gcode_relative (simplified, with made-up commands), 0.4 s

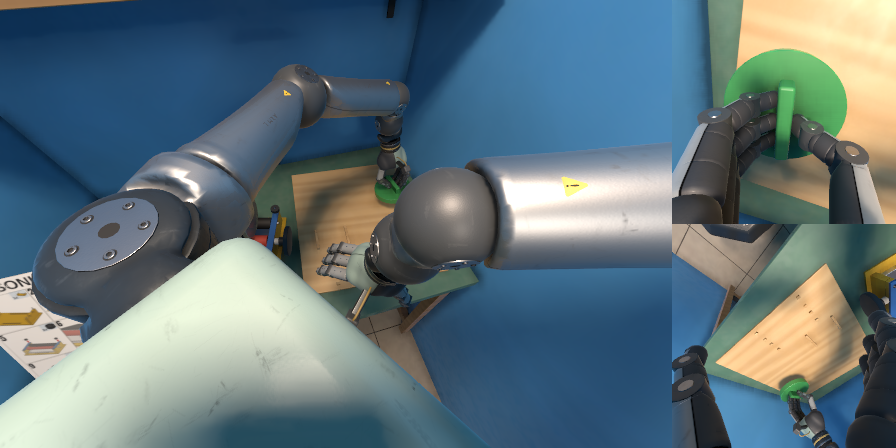R 284 130 1071, 12 22 -97, -27 95 18, 126, tips 0 -85 139, 23 83 142, 0 83 141, -23 83 141. L 698 304 903, 10 -20 -97, -86 47 -18, 7, tips 0 13 144, 23 -12 146, 0 -12 146, -23 -12 146. Base. Head 41 54. Camera 111 49 1518, 43 38 -82, 66 -75 0

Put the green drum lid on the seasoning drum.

T1 G91 G1 X0.0 Y0.2 Z0.0
T2 G91 G1 X11.5 Y14.6 Z9.9 A-22.3 B-2.0 C14.2 S0.0
